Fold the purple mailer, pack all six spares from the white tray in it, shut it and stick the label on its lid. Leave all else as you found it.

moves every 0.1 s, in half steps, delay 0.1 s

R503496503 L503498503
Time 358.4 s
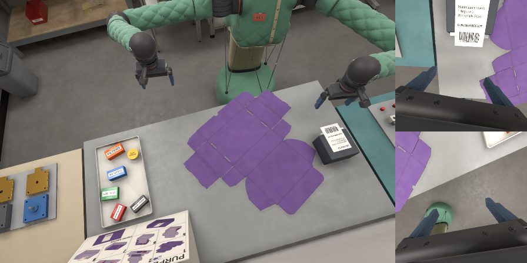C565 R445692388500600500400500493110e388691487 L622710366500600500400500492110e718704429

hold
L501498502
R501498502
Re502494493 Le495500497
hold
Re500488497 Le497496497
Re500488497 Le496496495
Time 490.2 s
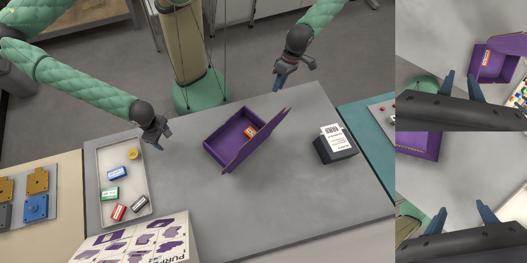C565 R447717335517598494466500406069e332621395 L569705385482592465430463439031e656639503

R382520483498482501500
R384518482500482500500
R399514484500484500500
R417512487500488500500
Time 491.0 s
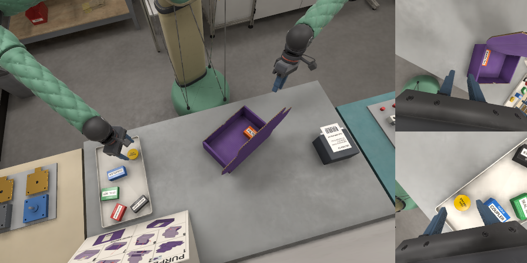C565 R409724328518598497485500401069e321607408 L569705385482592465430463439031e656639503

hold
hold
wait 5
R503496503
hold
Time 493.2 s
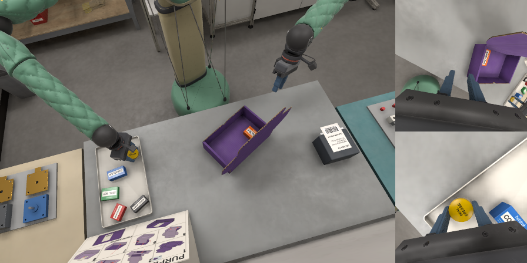C565 R409740328518598498485501401050e324615404 L569705385482592465430463439031e656639503

R500494503
R500470503
R507442505
R536424511498506501500
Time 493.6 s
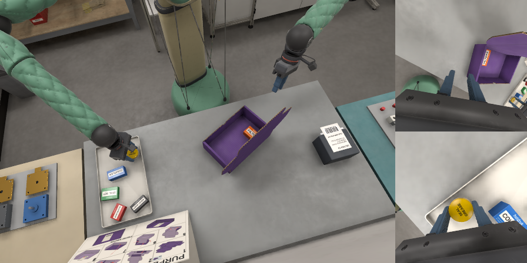C565 R409737328518598498485501401050e324614405 L569705384482592465430463439031e656639503

R574424521500512500500
R603438527500516500500
R618454532500518500500e534534460
R627462533500520500500
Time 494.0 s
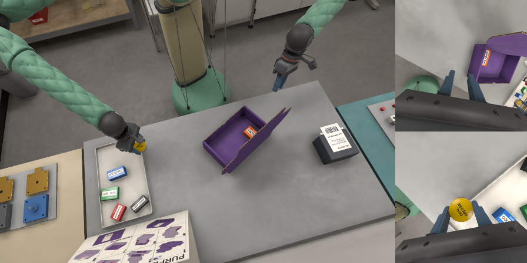C565 R425723332517598496476500403050e324612404 L569705385482592465430463439031e656639503

R628460532500520500500
R628462537500520500500
R621466535500520500500
R625472537500520500500
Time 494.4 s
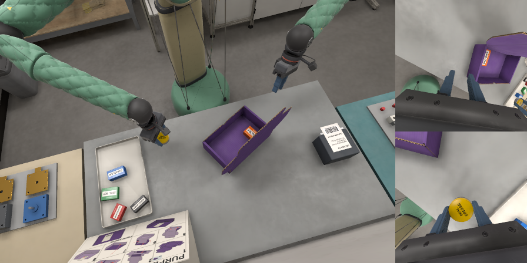C565 R451716339516598494462500407050e332620396 L569705384482592465430463439031e656639503

R628480534500520500500e582560436
R628490534500520500500e592562436
R627496533500520500500e602564438
R629496536499520498500e609568442
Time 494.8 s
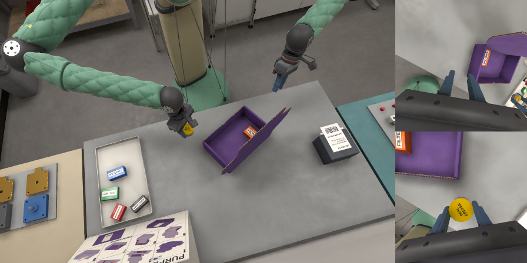C565 R477713345515599492449501414050e347631384 L569705385482592465430463439031e656639503

R631496537499520498500e616564444
R628496537500520500500
R625494534500520500500
R627496536500520500500
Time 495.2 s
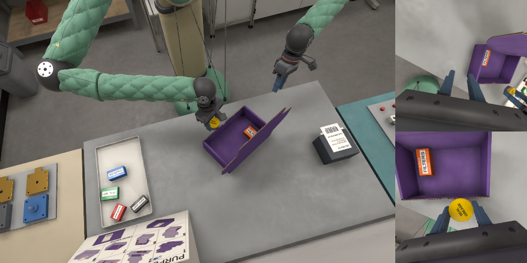C565 R505713352514599490437501423050e369644373 L569705385482592465430463439031e656639503

R618496532497518500500
R603496530499516498500e614536475
R579496524500514500500
R553496515
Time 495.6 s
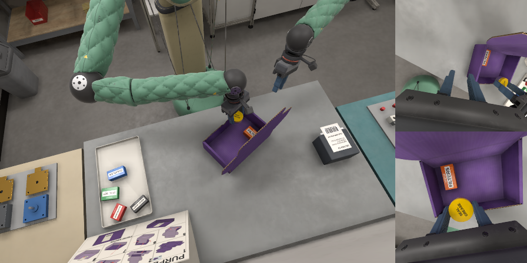C565 R528713357512599488427500431050e392653366 L569705385482592465430463439031e656639503

R532496512500504500500
R514496507
hold
hold
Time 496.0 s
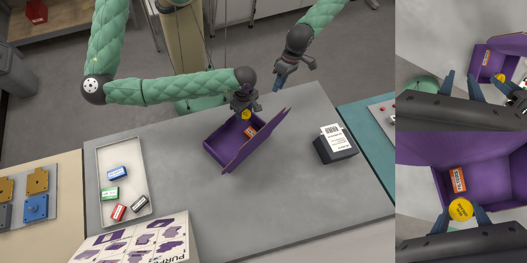C565 R534713359512599488425500434050e401656365 L569705385482592465430463439031e656639503

hold
hold
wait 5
R497498503
hold
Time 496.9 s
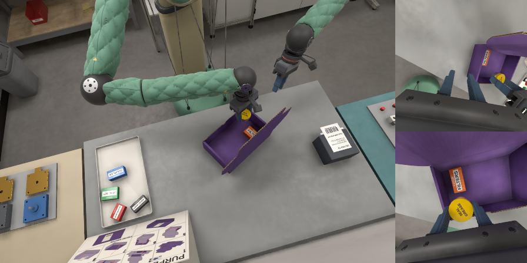C565 R534713359512599488425501434050e401656365 L569705385482592465430463439031e656639503

R500496503
hold
R500500503
R498522504
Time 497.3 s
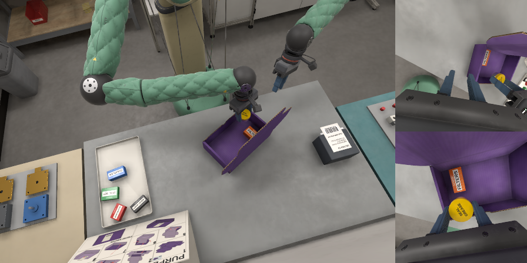C565 R534713359512599488425501434050e401656365 L569705385482592465430463439031e656639503

R497548505
R497572508
R497582508e509534513
R497574505e512530511
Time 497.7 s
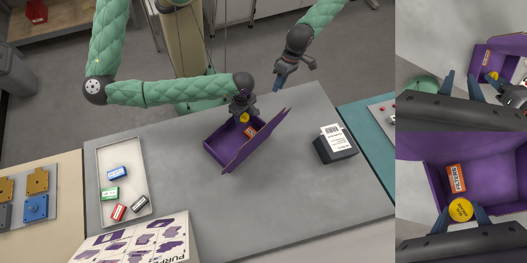C565 R533723360511599488425500434050e400660367 L569705385482592465430463439031e656639503

R498560504e514526509
R500544503e515522508
R500534503499500498514
R500520503499500498511
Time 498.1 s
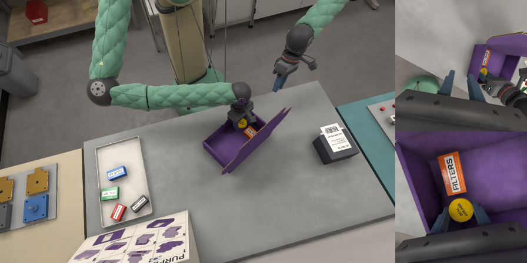C565 R533737360511599488425501434050e401664369 L569705385482592465430463439031e656639503

hold
hold
R498492501
R500472503
